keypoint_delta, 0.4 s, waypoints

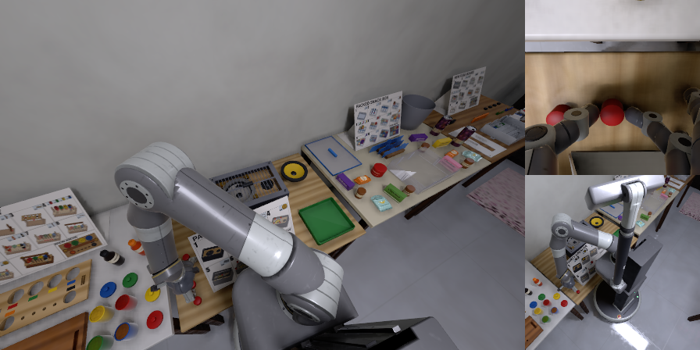R -303 915 160, 0 100 0, -37 0 93, 32, tips 0 -29 176, 30 96 176, 0 26 178, -30 94 176. Base. Camera 939, 0 77 64, 100 0 0

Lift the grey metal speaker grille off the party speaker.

R500433500502499496499499504t500500499i500520487m500501500r500526485
